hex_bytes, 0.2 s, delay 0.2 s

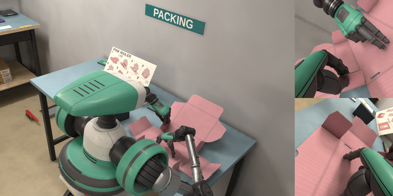R 162 1047 1116, -1 100 2, -69 -2 72, 96, tips 16 -12 122, 24 104 125, 7 110 124, -10 40 66, -22 39 59. L 162 980 1275, 31 94 12, -71 14 69, 0, tips 13 -40 124, 23 -52 124, 9 -52 125, -10 -41 57, -22 -42 52. Base. Camera 1911, 3 54 84, 100 -6 0

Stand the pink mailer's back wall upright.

8008008008008008000FB8008008007FE80E7FA8047F28028008008008008008008A580D7FD7FA784803FFF8147FE7F5800800800800800800800800800800800800800800800
